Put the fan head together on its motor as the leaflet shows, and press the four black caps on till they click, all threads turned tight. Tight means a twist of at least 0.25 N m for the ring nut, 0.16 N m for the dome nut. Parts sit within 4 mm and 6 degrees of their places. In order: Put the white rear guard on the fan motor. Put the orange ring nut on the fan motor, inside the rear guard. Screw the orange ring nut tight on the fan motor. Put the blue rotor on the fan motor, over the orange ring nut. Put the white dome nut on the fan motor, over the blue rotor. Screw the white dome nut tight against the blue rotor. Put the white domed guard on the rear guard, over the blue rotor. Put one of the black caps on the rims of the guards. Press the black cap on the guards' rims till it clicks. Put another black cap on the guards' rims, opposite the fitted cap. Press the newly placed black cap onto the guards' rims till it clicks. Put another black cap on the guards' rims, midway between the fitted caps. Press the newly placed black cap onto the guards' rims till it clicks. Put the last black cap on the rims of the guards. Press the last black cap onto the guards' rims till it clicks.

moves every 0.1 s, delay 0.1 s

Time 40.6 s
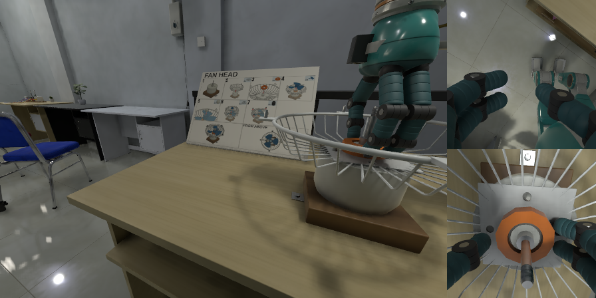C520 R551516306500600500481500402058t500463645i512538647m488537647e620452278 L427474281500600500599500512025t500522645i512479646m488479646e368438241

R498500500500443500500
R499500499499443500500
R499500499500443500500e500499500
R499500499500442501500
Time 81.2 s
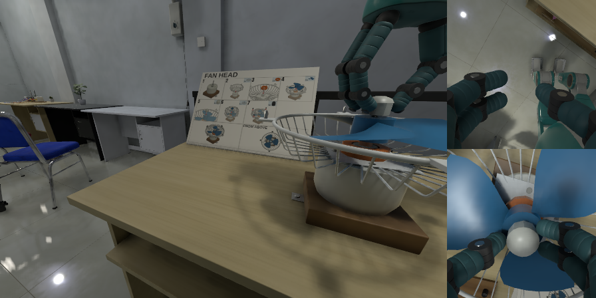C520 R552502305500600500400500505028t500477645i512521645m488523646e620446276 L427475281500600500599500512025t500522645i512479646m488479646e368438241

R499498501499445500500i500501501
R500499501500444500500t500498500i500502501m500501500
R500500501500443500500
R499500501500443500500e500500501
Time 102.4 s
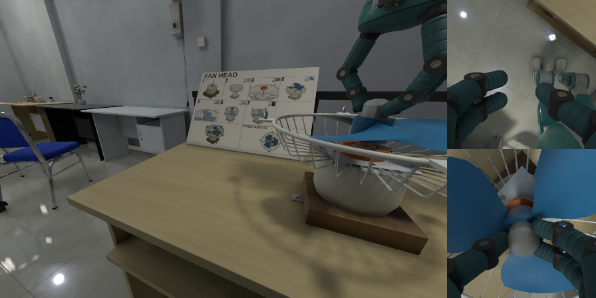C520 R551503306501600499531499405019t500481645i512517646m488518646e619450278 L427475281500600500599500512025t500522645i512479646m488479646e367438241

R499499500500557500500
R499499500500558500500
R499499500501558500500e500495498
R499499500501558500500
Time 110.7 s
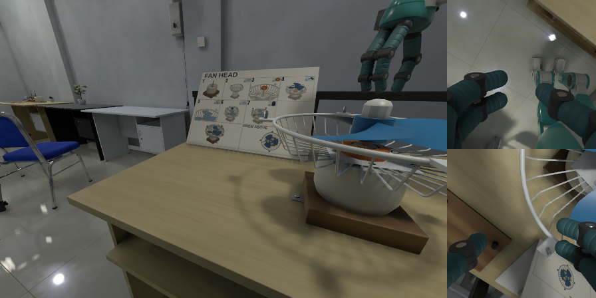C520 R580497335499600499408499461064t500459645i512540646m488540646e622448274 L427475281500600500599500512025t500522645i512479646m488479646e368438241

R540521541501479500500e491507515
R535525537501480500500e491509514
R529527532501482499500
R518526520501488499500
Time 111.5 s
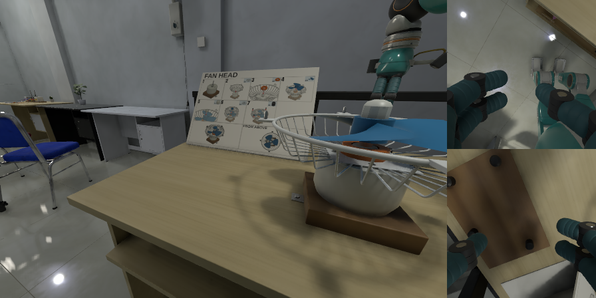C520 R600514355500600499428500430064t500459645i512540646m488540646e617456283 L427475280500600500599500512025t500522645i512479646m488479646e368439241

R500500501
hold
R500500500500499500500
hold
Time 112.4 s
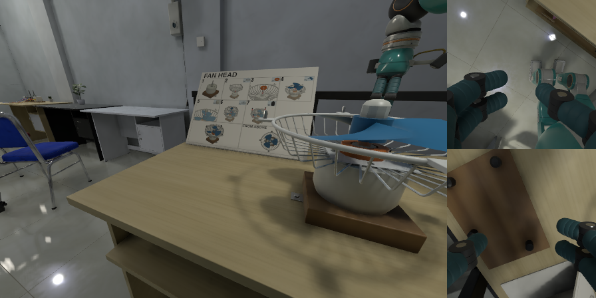C520 R600514355500600499429500430064t500459645i512540646m488540646e617456282 L427475281500600500599500512025t500522645i512479646m488479646e367438241

B458525446
B452530438
B450532434
B452530436
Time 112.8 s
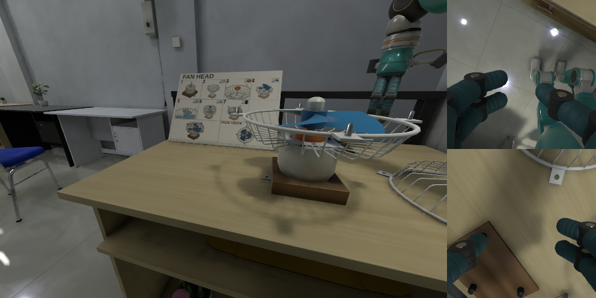C520 R600514355500600499429500430064t500459645i512540646m488540646e616456283 L427475280500600500599500512025t500522645i512479646m488479646e367439241

B456527442
B465522453
B476515468
B489507485
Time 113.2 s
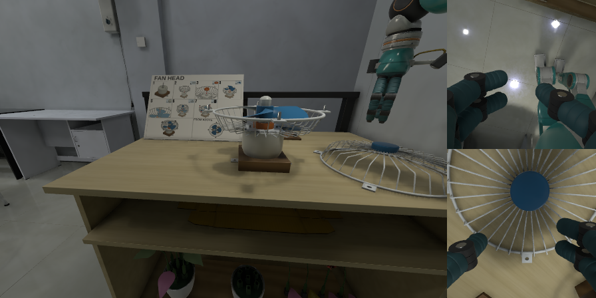C520 R600513355500600500429500430064t500459645i512540646m488540646e617456283 L427475280500600500599500512025t500522645i512479646m488479646e368439242

hold
hold
hold
hold
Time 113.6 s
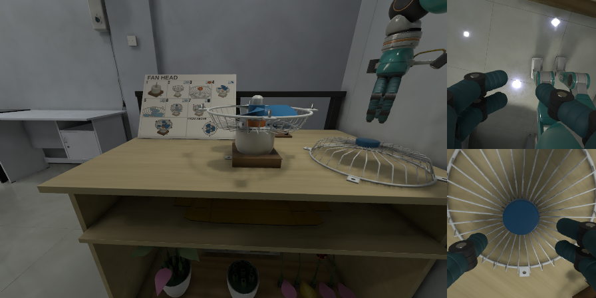C520 R600514355500600500429500430064t500459645i512540646m488540646e617456283 L427475281500600500599500512025t500522645i512479646m488479646e368438241

hold
hold
hold
R499505500
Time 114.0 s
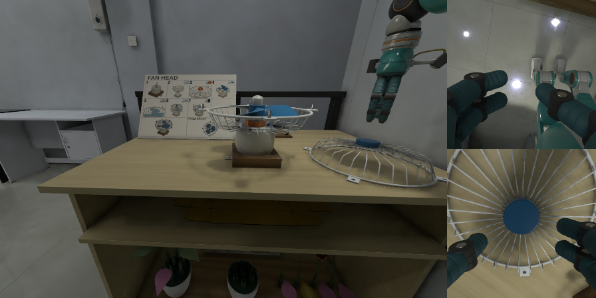C520 R600513355500600500429500430064t500459645i512540646m488540646e617456283 L427475280500600500599500512025t500522645i512479646m488479646e368439241

R498510500
R499517500
R500520500
R500514500
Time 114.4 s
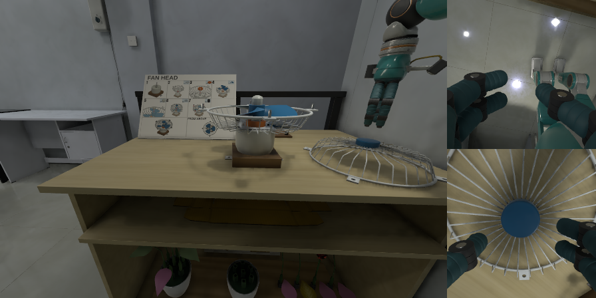C520 R599518355500600500429500430064t500459645i512540646m488540646e617458283 L427475280500600500599500512025t500522645i512479646m488479646e368439241

hold
hold
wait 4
R500500501
hold
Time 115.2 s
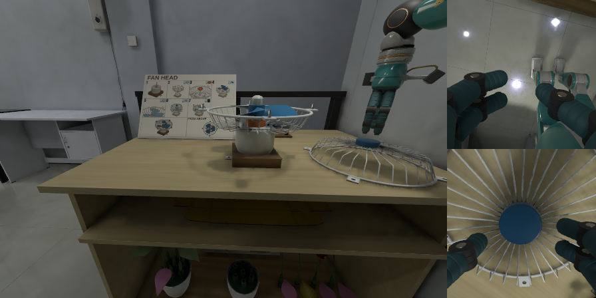C520 R599521355500600500429500430064t500459645i512540646m488540646e617459283 L427475280500600500599500512025t500522645i512479646m488479646e368439241

hold
hold
R500505500
R501511500
R501518500500500501500
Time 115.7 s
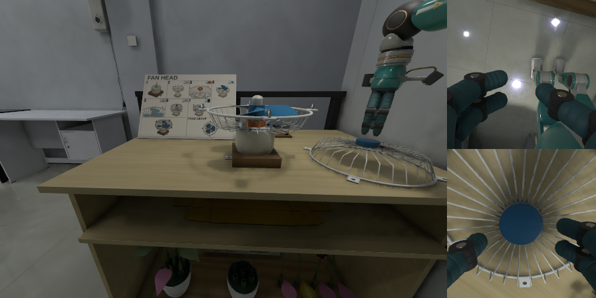C520 R599522355500600500429500430064t500459645i512540646m488540646e617459283 L427475280500600500599500512025t500522645i512479646m488479646e368439241

R501521501
R500517501
R500511500
R500505500
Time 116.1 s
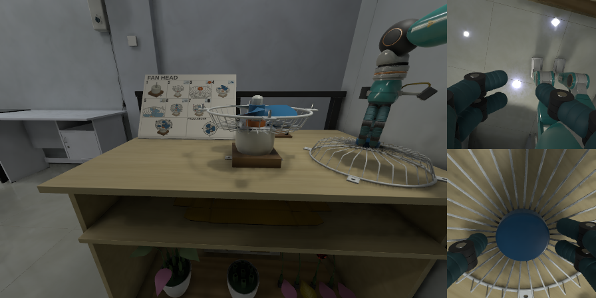C520 R600530356499600500429499430064t500459645i512540646m488540646e616462284 L427475280500600500599500512025t500522645i512479646m488479646e368439241

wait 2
Rt500504500i500496500m500496500
Rt500505500i500495500m500495500
Rt500505500
Rt500505500i500495500m500495500
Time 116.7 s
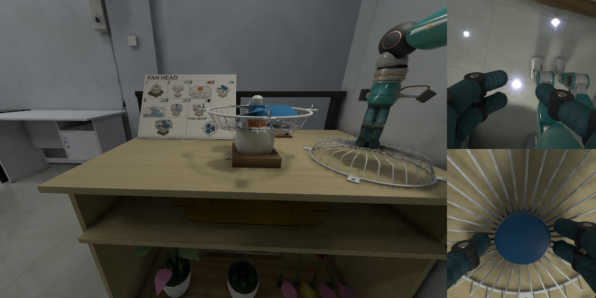C520 R600531356500600500429499430057t500463645i512537646m488536646e616463284 L427475280500600500599500512025t500522645i512479646m488479646e368439241

Rt500505500i500495500m500495500
Rt500505500i500495500m500495500
Rt500505500i500495500m500495500
Rt500505500i500495500m500495500
Rt500499500i500495500m500500501
Rt500507498i500496499m500495499
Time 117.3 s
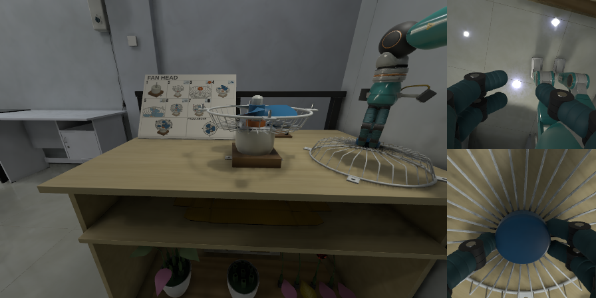C520 R600531356499600500429499430046t500468646i512530647m488531647e616463284 L427475280500600500599500512025t500522645i512479646m488479646e368439241

Rt500515496i500490498m500490498
R500501500t500521494i500486496m500485496
Rm500485496
Rt500520494i500484496m500484496
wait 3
R500495500
R500487500
R500473501501498500500
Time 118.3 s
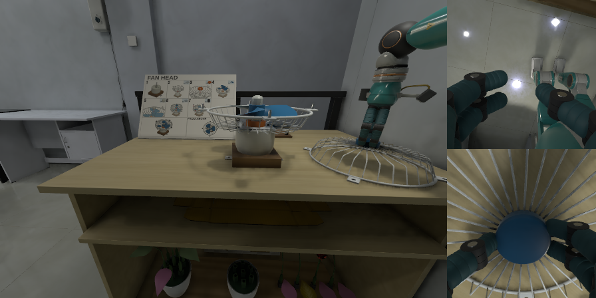C520 R600530356499600499429499430042t500470645i512529646m488530646e617463284 L427475281500600500599500512025t500522645i512479646m488479646e368439241

R499461500501496500500
R498452500500493500500
R497446501499491500500
R494445501500491500500
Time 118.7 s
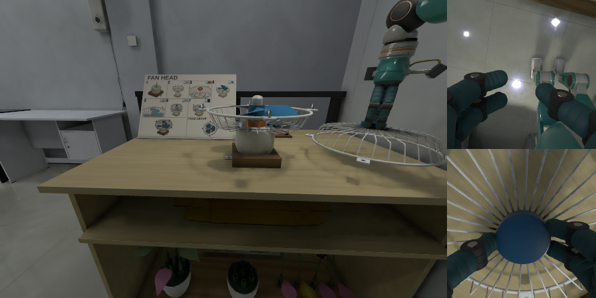C520 R599515356499600500433500426042t500470645i512529646m488530646e617457283 L427475280500600500599500512025t500522645i512479646m488479646e368439241

R492445501500491500500
R490445501500491499500
R487446501500491500500
R484447501500491500500e482479512
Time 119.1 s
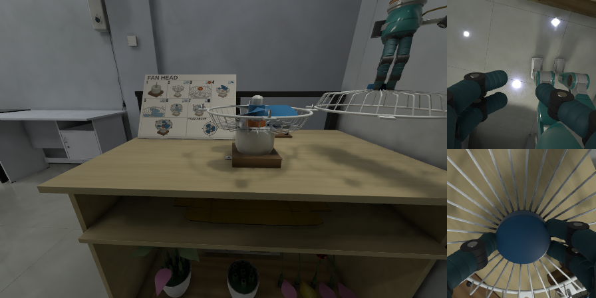C520 R596491356500600500444500417042t500470645i512529646m488530646e613450285 L427475280500600500599500512025t500522645i512479646m488479646e368439241

R481448502499490500500e477474512
R477450502499490499500e474469509
R473452502500491499500e472466507
R469454502500491500500e468466507
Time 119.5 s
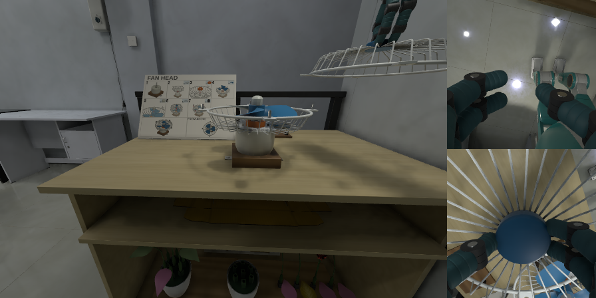C520 R588469356499600499457499410042t500470645i512529646m488530646e604440290 L427475280500600500599500512025t500522645i512479646m488479646e368439241

R465457503500491500500e463468507
R459463504500491500500e459471507
R455470503500491500500e458474506
R450477503500491500500e457480506
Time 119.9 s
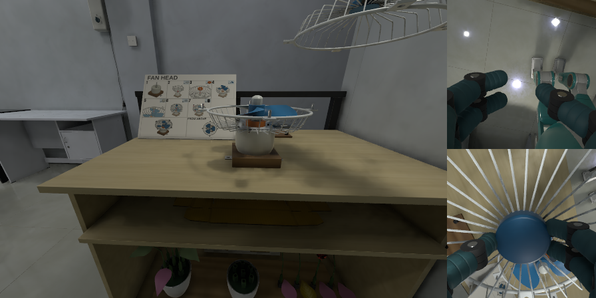C520 R573451358499600499469499405042t500470645i512529646m488530646e588426293 L427475280500600500599500512025t500522645i512479646m488479646e368439241

R448486504500491500500e457488506
R446498505500490500500
R447508504500490500500
R450519503500491500500
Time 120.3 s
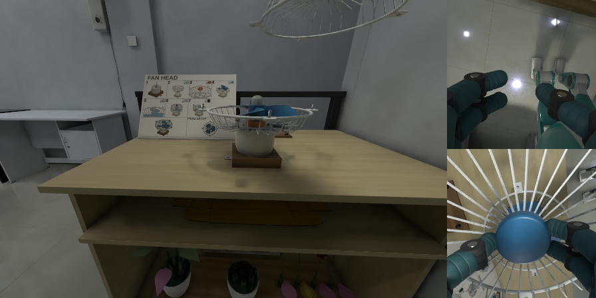C520 R551445359500600499483499401042t500470645i512529646m488530646e570420296 L427475280500600500599500512025t500522645i512479646m488479646e368439241

R454527503500492500500
R460536503500494500500
R466542503
R474547502
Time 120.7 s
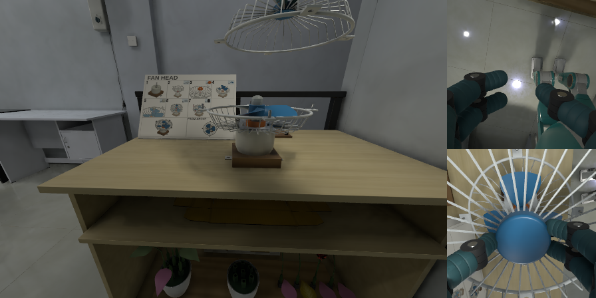C520 R531456361501600499495499400042t500470645i512529646m488530646e563424300 L427475280500600500599500512025t500522645i512479646m488479646e368439241

R480549501500500501500
R488546500
R494540500
R497529500e507509502
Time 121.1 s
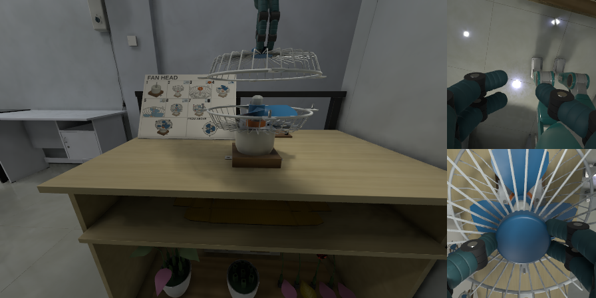C520 R522477362500600499495499400042t500470645i512529646m488530646e565432304 L427475280500600500599500512025t500522645i512479646m488479646e368438241

R499517500e504505501
R500507500e502501500
hold
hold
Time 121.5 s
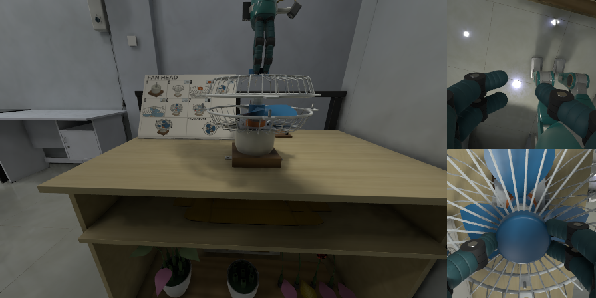C520 R521486362500600499495499400042t500470645i512529646m488530646e567435304 L427475280500600500599500512025t500522645i512479646m488479646e368438241

hold
R500501500
R500503501
R501506501
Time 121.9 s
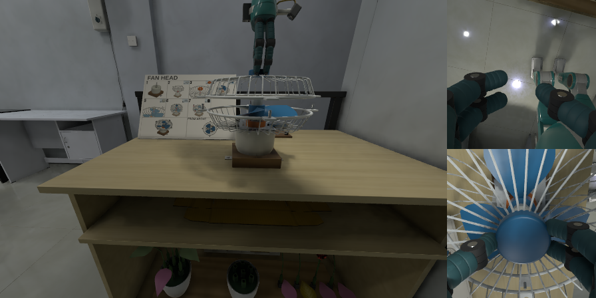C520 R521486362500600499495499400042t500470645i512529646m488530646e567435304 L427475280500600500599500512025t500522645i512479646m488479646e368439241

R501508501
R501509500500500501500
R500509500
R500509500
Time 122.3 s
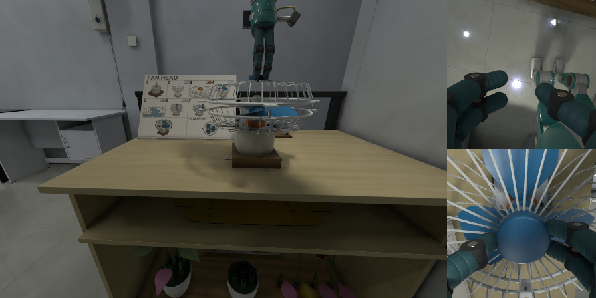C520 R521490362499600499495499400042t500470645i512529646m488530646e568437305 L427475280500600500599500512025t500522645i512479646m488479646e368439241

R500509500
R500507500
R500505500
hold
